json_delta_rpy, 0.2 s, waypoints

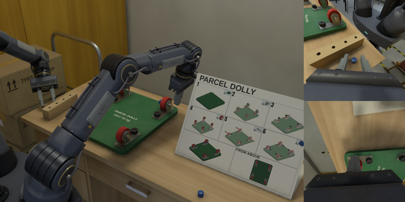R 640 -256 836, 0 21 -98, -100 0 0, 0. L 398 234 781, -45 -67 -59, -83 56 0, 38. Base. Camera -411 -912 1550, 70 52 -50, 59 -81 -2

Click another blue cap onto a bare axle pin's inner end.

{"right": {"rotation": {"roll": 0.1, "pitch": 0.0, "yaw": 0.0}}, "left": {"position": {"x": 0.7, "y": 0.0, "z": -8.3}}}
